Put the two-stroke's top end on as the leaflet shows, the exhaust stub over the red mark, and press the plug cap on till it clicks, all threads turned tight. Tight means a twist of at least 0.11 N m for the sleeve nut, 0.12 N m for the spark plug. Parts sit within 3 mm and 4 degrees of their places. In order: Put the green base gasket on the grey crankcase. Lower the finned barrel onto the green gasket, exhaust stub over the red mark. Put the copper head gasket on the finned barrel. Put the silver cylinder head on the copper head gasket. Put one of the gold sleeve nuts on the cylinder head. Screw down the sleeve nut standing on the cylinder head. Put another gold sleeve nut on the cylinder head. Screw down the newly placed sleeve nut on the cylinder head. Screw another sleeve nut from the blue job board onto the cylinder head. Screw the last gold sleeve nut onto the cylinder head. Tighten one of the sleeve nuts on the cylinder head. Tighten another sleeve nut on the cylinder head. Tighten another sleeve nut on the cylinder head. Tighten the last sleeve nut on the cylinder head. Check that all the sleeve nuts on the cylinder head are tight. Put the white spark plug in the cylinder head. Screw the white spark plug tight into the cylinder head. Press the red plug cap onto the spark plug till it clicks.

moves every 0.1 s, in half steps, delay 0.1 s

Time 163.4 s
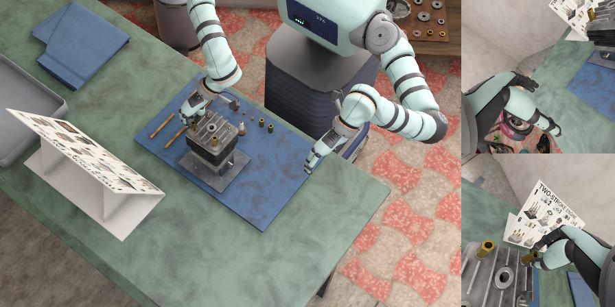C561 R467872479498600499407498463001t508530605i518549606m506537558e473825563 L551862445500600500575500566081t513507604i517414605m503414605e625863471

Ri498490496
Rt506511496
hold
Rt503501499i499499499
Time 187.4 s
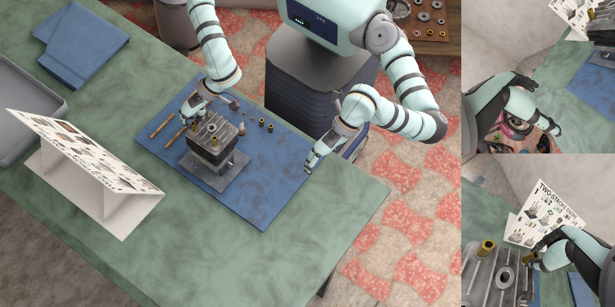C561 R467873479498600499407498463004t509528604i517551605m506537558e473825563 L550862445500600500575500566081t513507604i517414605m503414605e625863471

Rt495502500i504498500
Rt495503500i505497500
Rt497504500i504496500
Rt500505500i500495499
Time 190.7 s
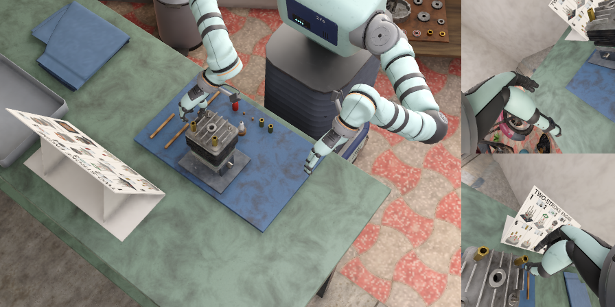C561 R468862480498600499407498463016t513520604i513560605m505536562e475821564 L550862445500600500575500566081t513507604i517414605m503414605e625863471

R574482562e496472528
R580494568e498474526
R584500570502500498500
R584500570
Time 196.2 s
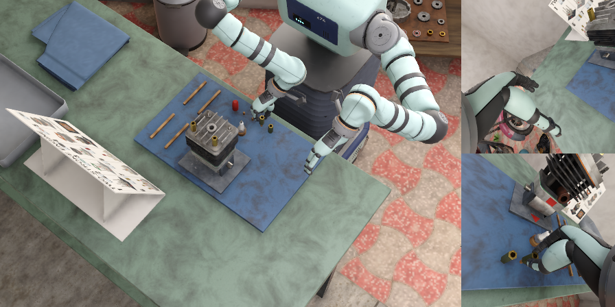C561 R515916512500600500407500464003t513527604i513549605m505537555e480839551 L550862445500600500575500566081t513507604i517414605m503414605e625863471

R494406496m500501498
R492396492e498444530
R492392492e498444534
R490392492e502446534
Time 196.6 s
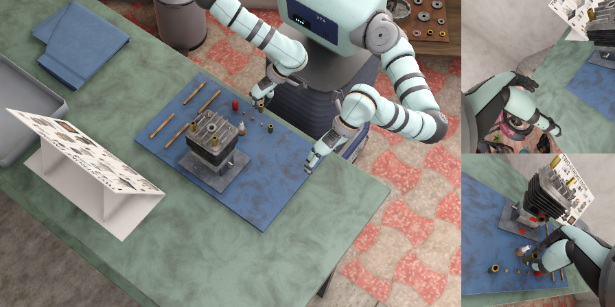C561 R514895510500600500407500464004t513527604i513549605m505538553e479826558 L551862445500600501575500566081t513507604i517414605m503414605e625863471

R492392490
R490394490
R482400482
R472408468
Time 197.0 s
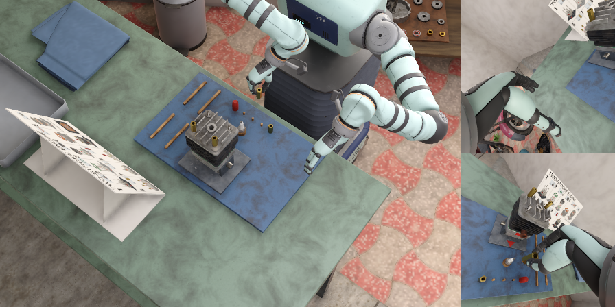C561 R512872507500600500407500464004t513527604i513549605m505538553e480814566 L551862445500600500575500566081t513507604i517414605m503414605e625863471

R458430448
R446456432500498502500
R438482424
R438500424
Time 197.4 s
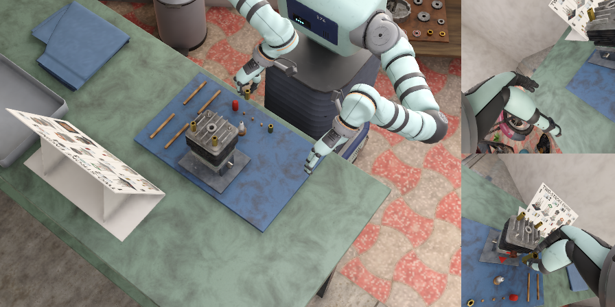C561 R500859492500600501407500463004t513527604i513549605m505538552e485811566 L551862445500600500575500566081t513507604i517414605m503414605e625863471

R448514436e502544462
R460524452
R476526476
R492526494
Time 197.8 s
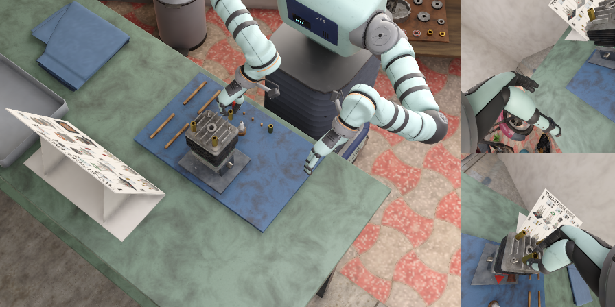C561 R491863480500600501407500463004t513527604i513549605m505538552e485818560 L550862445500600500575500566081t513507604i517414605m503414605e625863471

R500514502
hold
R500498504498500500500
hold
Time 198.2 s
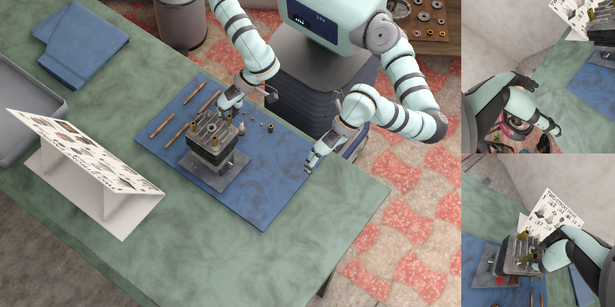C561 R491865480500600500407500463004t513527604i513549605m505538552e484819559 L551862445500600500575500566081t513507604i517414605m503414605e625863471

hold
hold
R500498504
hold
R500498504
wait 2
R500498504
R500502504500500498500
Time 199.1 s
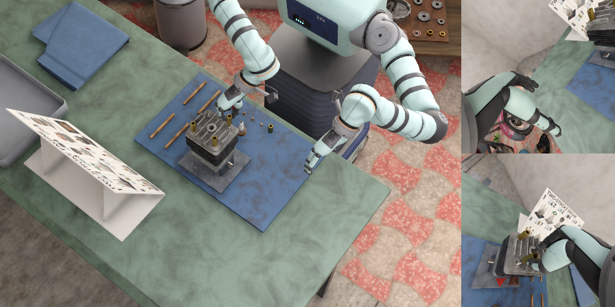C561 R491866480500600500407500463004t513527604i513549605m505538552e484819559 L550862445500600500575500566081t513507604i517414605m503414605e625863471

R498506504
R498508504500500496500
R500508504
R500508502
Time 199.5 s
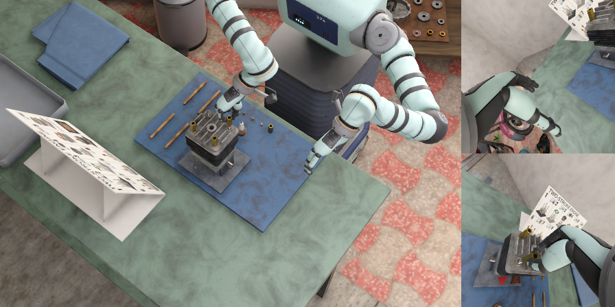C561 R491868480502600500407502463004t513527604i513549605m505538552e483820559 L550862445500600500575500566081t513507604i517414605m503414605e625863471

R500508502
R500508504
R498508504t501510497
R498506504t500507497i501492497
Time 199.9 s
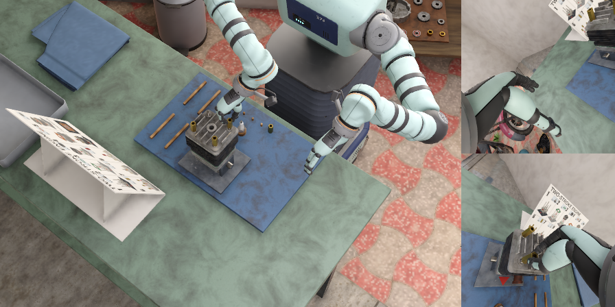C561 R491870480502600500407502463000t513530604i514546604m505538552e482821559 L551862445500600500575500566081t513507604i517414605m503414605e625863471

R500506504t500507498
R500504504
Rt501508498
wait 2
Rt501506498i501495498m500500501
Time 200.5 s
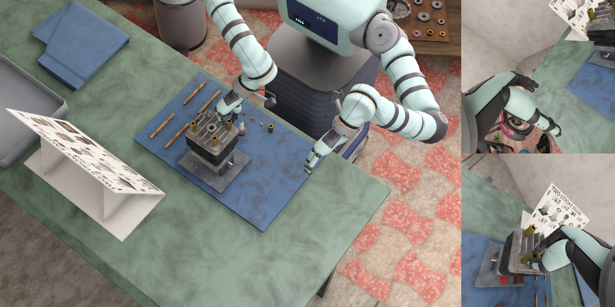C561 R491871480502600500407502463002t513528604i513548605m505538553e482822559 L551862445500600500575500566081t513507604i517414605m503414605e625863471

Rt500497500i500503500m500500502
Rt499496500i501504500
Rt496498500i503502500m500500502
Rt493501500i507499500
Rt491504500i508496500m500500502
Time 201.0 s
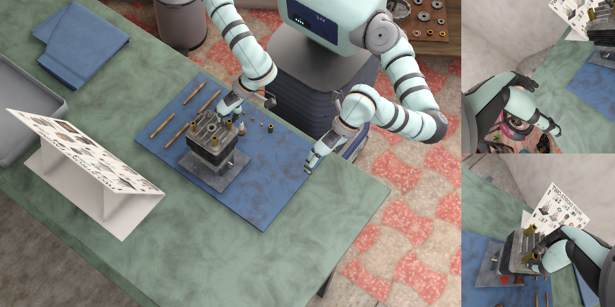C561 R491872480502600500407502463007t511525604i516551605m505538555e482822558 L550862445500600501575500566081t513507604i517414605m503414605e625863471

Rt493505500i506495500
Rt499506500i502494499
Rt504508499i497491498m500500501
Rt508509498i495489497
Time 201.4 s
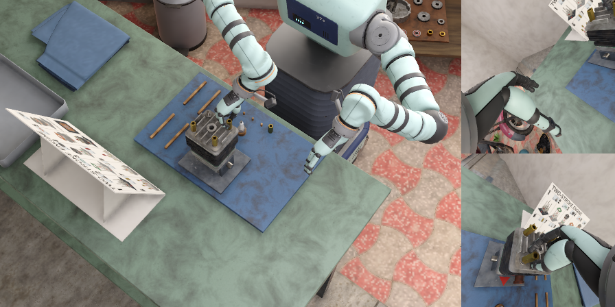C561 R491872480502600500407502463000t504530604i523546605m505538556e482822558 L551862445500600500575500566081t513507604i517414605m503414605e625863471

Rt509506499i496492497
Ri496492497m500500501
hold
Rt508507498i496492496
